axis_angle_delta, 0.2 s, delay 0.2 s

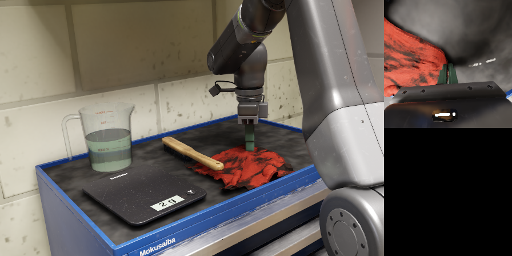R 558 -148 13, 0 0 -100, 76 -64 0, 3. Camera -206 386 343, 86 -42 -28, -45 -89 -6

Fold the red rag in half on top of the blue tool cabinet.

position: 0.3 -0.7 3.0; rotation: 0.55 0.67 0.49 0.1; gripper: 0.6
